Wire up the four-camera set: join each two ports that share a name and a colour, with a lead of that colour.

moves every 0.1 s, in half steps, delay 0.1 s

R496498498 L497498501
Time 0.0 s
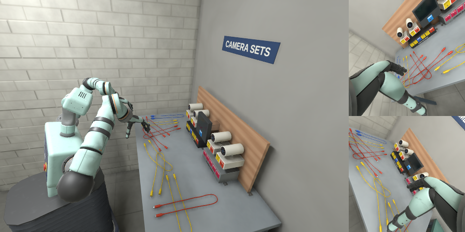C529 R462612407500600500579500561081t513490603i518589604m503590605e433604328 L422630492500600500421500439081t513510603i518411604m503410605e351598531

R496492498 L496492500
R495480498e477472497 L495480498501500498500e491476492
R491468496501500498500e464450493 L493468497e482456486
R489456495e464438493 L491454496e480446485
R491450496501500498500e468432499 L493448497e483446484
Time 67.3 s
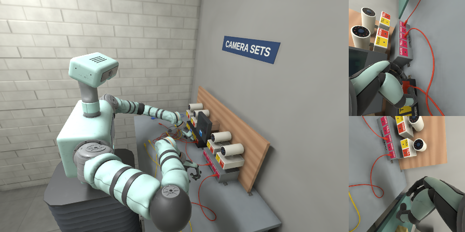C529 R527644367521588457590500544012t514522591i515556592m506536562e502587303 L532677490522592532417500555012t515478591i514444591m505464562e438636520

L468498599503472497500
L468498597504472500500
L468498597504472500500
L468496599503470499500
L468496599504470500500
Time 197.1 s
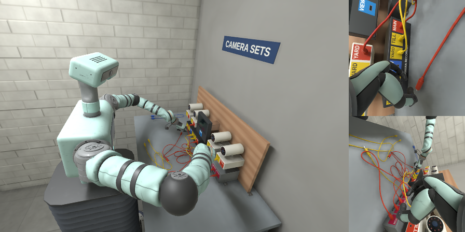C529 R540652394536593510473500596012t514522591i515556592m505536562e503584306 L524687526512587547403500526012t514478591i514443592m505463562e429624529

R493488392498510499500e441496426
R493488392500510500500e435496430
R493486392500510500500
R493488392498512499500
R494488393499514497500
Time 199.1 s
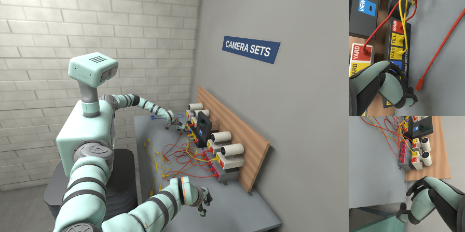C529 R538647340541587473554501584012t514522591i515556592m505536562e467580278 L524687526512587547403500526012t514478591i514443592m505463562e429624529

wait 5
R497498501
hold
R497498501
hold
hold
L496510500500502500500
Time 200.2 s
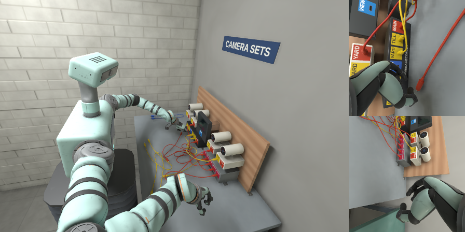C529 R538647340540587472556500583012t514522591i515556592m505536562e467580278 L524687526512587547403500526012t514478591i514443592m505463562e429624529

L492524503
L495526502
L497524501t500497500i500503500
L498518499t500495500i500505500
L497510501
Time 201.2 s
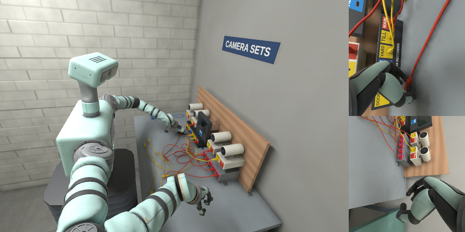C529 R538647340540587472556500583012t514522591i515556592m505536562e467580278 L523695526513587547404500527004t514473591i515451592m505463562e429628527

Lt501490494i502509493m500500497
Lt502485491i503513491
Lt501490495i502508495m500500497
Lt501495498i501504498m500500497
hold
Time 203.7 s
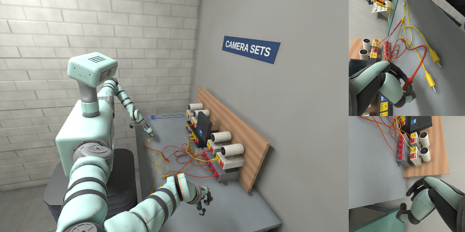C529 R538647340540587472556500583012t514522591i515556592m505536562e468580278 L468681495534589530434500575002t515471590i515452592m506462552e392595533

L541450426499538502500
L549450428497536501500
L553450425497534501500t502488494i503513492
L555456424499528502500t501492497i502509495
L559462421497522501500t500495498i501507496
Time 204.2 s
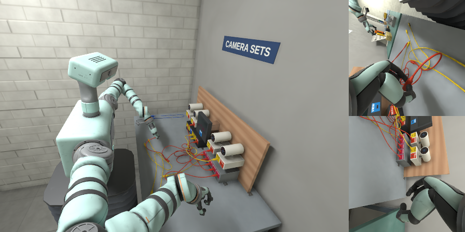C529 R538647340540587472556500583012t514522591i515556592m505536562e468580278 L482669474540590518462499592002t515471590i515452592m506462552e409599535

L559468419498518499500t500494497
L560474417500514500500t501492496i502509494
L558476416500512500500t501489495i502510493
L558476416498512499500t501488494i502512492
L558478416497510501500t502487493i499513491e601514454
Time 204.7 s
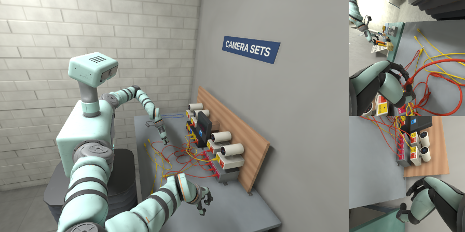C529 R538647340540587472556500583012t514522591i515556592m505536562e468580278 L499662451541590511476499597001t514471589i520453591m506462552e437609529

L558480416499508502500t503486493i498514490
L560482417500508500500t504486493
L562484418498506499500
L565488421
L569494423
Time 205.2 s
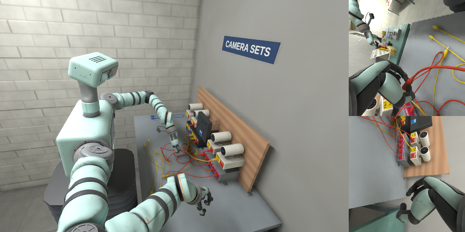C529 R538647340540587472556500583012t514522591i515556592m505536562e468580278 L518658428540591508482499598001t514471589i517452591m506462552e463611512

L571496426498498499500
L573498432498494499500
L581500439498490499500
L587502446498488499500
L594504460498492499500
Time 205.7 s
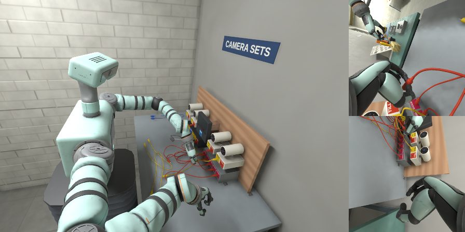C529 R538647340540587472556500583012t514522591i515556592m505536562e467580278 L540659410538592510476499597001t514471589i517452591m506462552e478612488

L597506479498494499500
L588512499
L573518512
L555518520
L539514521
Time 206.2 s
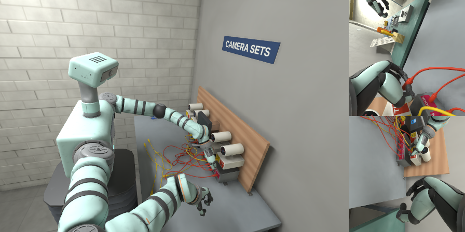C529 R538647340540587472556500583012t514522591i515556592m505536562e467580278 L562663408537592510475499597001t514471589i517452591m506462552e483615469

L520508515
L506500507500498500500
Lt504488495i502513491
L497496503t504493497i501509494
Lt503495499i500507496
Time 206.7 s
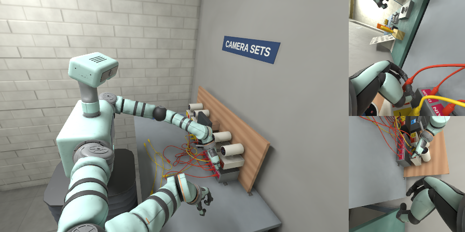C529 R538647340540587473556500583012t514522591i515556592m505536562e467580278 L565664409537592511474499597002t516472590i516453591m506462552e483616466

hold
Li500507496
Li501506496
hold
L498498504501504498500
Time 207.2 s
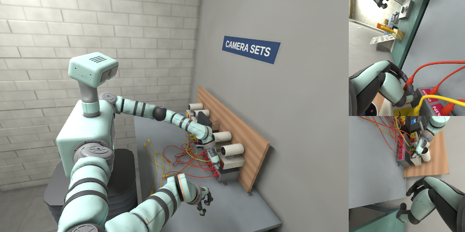C529 R538647340540587473556500583012t514522591i515556592m505536562e467580278 L565664409537592511474499596003t517473591i515453591m506462552e483616467

L503500503502514496500
L507500505502518496500
L503500503502512496500t500492496i501507496
Lt500490495i502509495
Lt500493496i501507496
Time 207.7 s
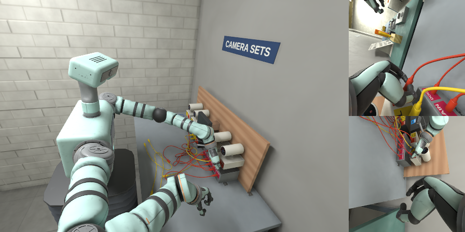C529 R538647340540587473556500583012t514522591i515556592m505536562e467580278 L566665410541591508484499599003t517472591i515453591m506462552e483617464

Lt500493497i501506497
hold
L497496503
L496496505
L494494504
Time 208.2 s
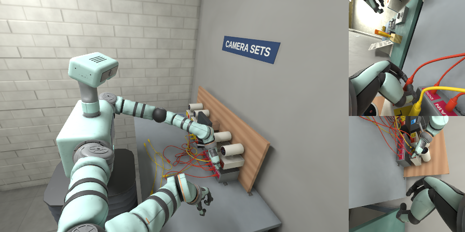C529 R538647340540587473556500583012t514522591i515556592m505536562e467580278 L566665410541591508484499599003t516472590i515453591m506462552e483617464

hold
hold
L502498501499500502500
L504498500498498504500
L504496502
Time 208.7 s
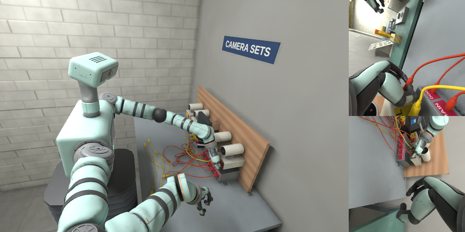C529 R538647340540587473556500583012t514522591i515556592m505536562e467580278 L567665410539592508483499599003t516472590i515453591m506462552e483617462

L504494502
L505494504
L505496504
hold
L498496504t499492496i501508495
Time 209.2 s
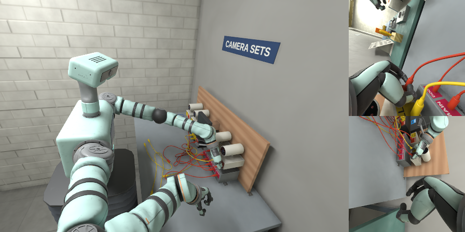C529 R538647340540587473556500583012t514522591i515556592m505536562e467580278 L568665410539592508483499599003t517472590i515453591m506462552e483616459

Lt499490495i502509494
Lt499489494i502511493
Lt500486493i503513492
L499494506t500484491i503515490
L503490508
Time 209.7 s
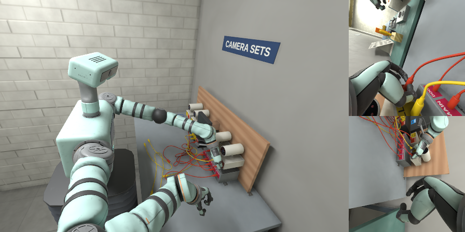C529 R538647340540587473556500583012t514522591i515556592m505536562e468580278 L569665411539592508483499599002t517472590i516453591m506462552e483616459

L507490510t500483491i503516489
L509492510
L510494513
L511494516
L511496516
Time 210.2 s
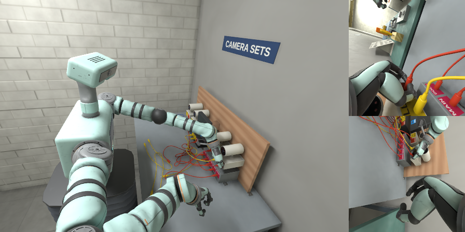C529 R538647340541587473556500583012t514522591i515556592m505536562e468580278 L570664411539592508483499599001t518471590i516452592m506462552e483614453

L511496516e497478451
L508496517501498498500e497480453
Le499488478
hold
hold
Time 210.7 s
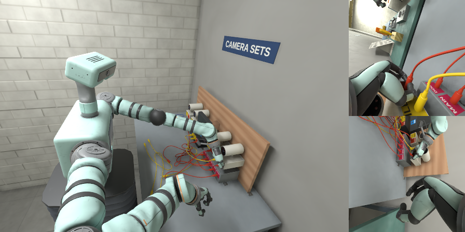C529 R537646340541587473556500583012t514522591i515556592m505536562e468580278 L571664411540591508484499599001t519471590i516452592m506462552e483611445

hold
L505496509e506508527
L501496503500500500500t498488493i502513492e503518547
L497498501t499496498i500505498e504516537
L497498501t500501500i500499500
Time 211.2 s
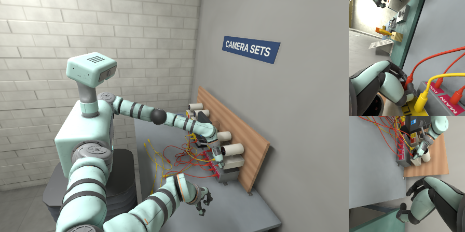C529 R538647340540587472556500583012t514522591i515556592m505536562e468580278 L571664411540591508484499599002t519471590i516452591m506462552e483614452

Li500498500
L495494502t500501500i500497500
L489482500t500502500i500497500
L479468497t499505500i500493500m500500502
L461460494t497507500i499494500m500501505
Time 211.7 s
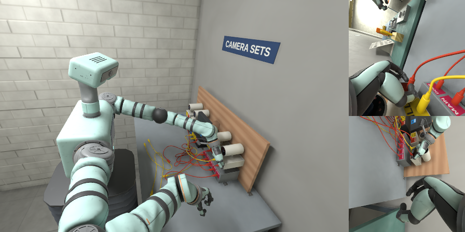C529 R538647340540587473556500583012t514522591i515556592m505536562e468580278 L569661410540591508484498599007t519474590i516448591m506462553e484614460

L441462490t496504500
L422470483t497501500m500500505
L410478480t498499500m500500505
L415486480e490484552
L427494483m500501503
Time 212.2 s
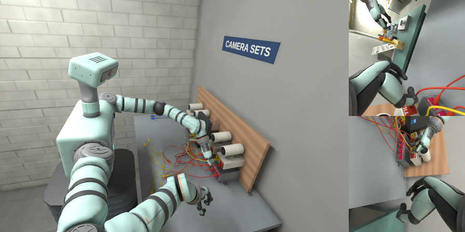C529 R538647340540587473556500583012t514522591i515556592m505536562e467580278 L550654405540591508484499599012t515478590i515444591m506463560e481611479

L442496488
L456496490m500500501
L474496495
L491496500
hold
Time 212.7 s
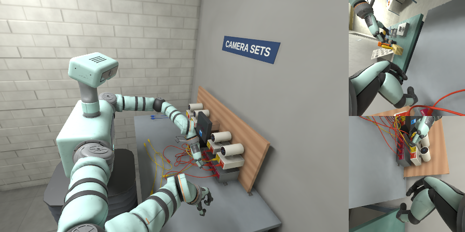C529 R538647340540587473556500583012t514522591i515556592m505536562e467580278 L540654403540591508484499599012t515478590i515444591m506463562e480610483

hold
hold
hold
B501504500
B502517500
B503530500
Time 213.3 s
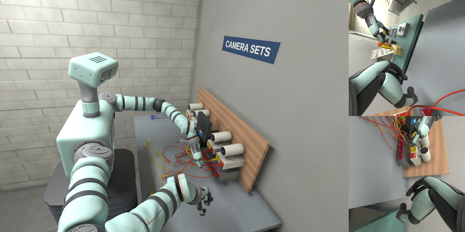C529 R538647340540587473556500583012t514522591i515556592m505536562e467580281 L540654403540591508484498599012t515478590i515443591m506463562e480610486

B504536500
B503531500
R498496504500502500500 B502517500
hold
hold
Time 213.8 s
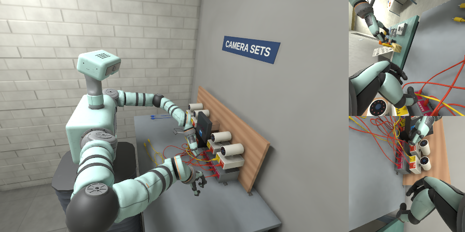C529 R535645359540587471557501582012t514522591i515556592m505536562e465580293 L537654422540591506484500599012t515478590i515443591m506463562e478610498

hold
hold
hold
hold
hold
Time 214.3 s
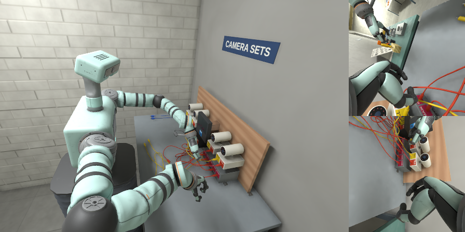C529 R536647355540587472557500582012t514522591i515556592m505536562e466580293 L538654418540591508484499599012t515478590i515443591m506463562e478610499

hold
hold
hold
Lt500501503i499498504
Lt500508510i498489511
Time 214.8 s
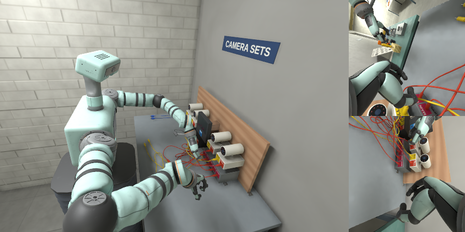C529 R536647354540587473557500582012t514522591i515556592m505536562e465580293 L538654417540591508484498599012t515478590i515443592m506463562e478610498

Lt499520514i498477513
Lt501525511i499473508
Lt499525505i500478502
Lt498515500
Lt498509498
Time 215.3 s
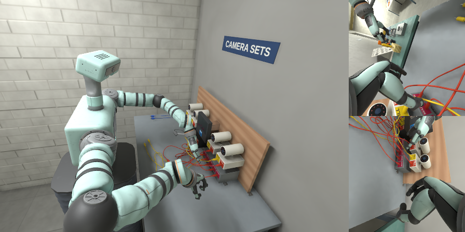C529 R536647355540587472557500582012t514522591i515556592m505536562e465580293 L538654418540591508484499599055t515505605i512413604m506463562e478610498

hold
hold
hold
hold
hold
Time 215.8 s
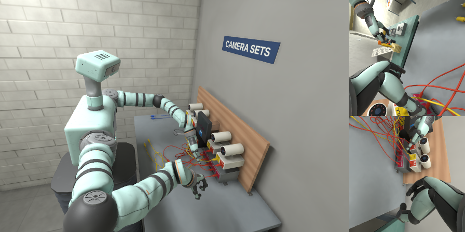C529 R536647355540587472557500582012t514522591i515556592m505536562e465580293 L538654418540591508484499599061t513511603i513411604m506463562e478610498

hold
L495494507501484498500t500489502i500509502
L492492514500466496500t500484502i500515502
R497496503 L484488528500456496500t500483501i500516501
L475482542502452495500t500487500i500512500
L468474563502448495500t500488500i500510500
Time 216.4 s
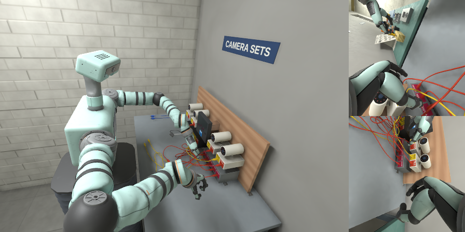C529 R536647355540587472557500582012t514522591i515556592m505536562e465580293 L535652424538590521455499589036t513494604i513427605m506463562e477606502

L462470577502444495500t500487500i500512500
L458472586504444495500t500496500i500503500
L456472590505448498500t500488498i501512498m500500499
L455476594505450498500t499500500i500504500m500500501
L454480596505452498500t500498500i500504500
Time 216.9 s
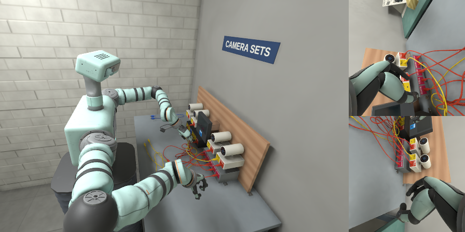C529 R536647355540587472557500582012t514522591i515556592m505536562e465580293 L524645448527587540417500556016t513481604i513441605m506463562e471598515

L454482596505454498500t500495499i500505499m499500500
L456486596506456501500t502482496i502517495m500500497
L455488598506458501500t500499500i500502500m499500500
L453492597506458501500t500504501i500495501m500500501
L453496597505458502500i499490503
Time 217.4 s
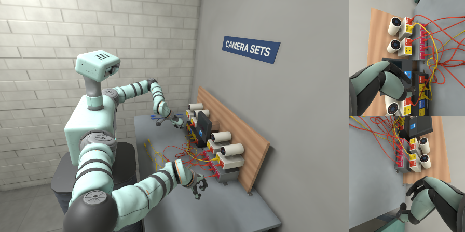C529 R536647355540587472557500582012t514522591i515556592m505536562e465580293 L511642474510585552402501519009t513476603i513446604m505463562e461590526

L455500598505458502500i499494501
L455502598505458502500
L455506598505460502500
L455510598505460502500
L454514600505460502500
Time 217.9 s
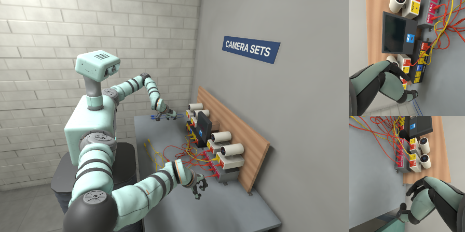C529 R536647355540587472557500582012t514522591i515556592m505536562e465580293 L498643501490583555402500481016t513480604i513440605m505463562e447585537

L455516598505460504500
L456520596505460504500
L456522596505460504500
L456526596505460504500
L457528595504460502500
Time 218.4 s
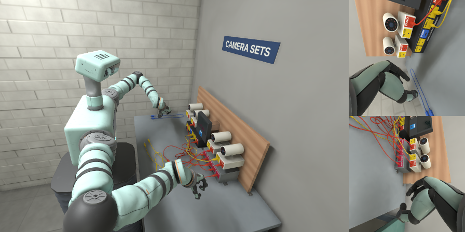C529 R536647355540587472557500582012t514522591i515556592m505536562e465580293 L486649527468580550416499446016t513481604i513440605m505463562e433585544

L457530595504460502500
L458532595505460504500
L459536593505460504500
L458538591503460503500
L459540589503458503500
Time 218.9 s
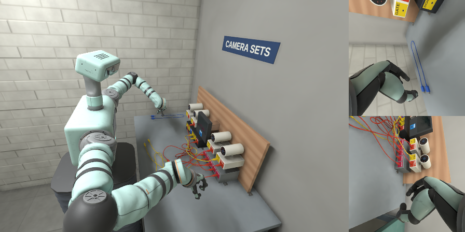C529 R536647355540587472557500582012t514522591i515556592m505536562e465580293 L473659553448578536442499418016t513481604i513440605m505463562e423589547

L461542590505456504500
L461544590504454506500
L462548588502448505500
L463550584502444505500
L470552570502446505500
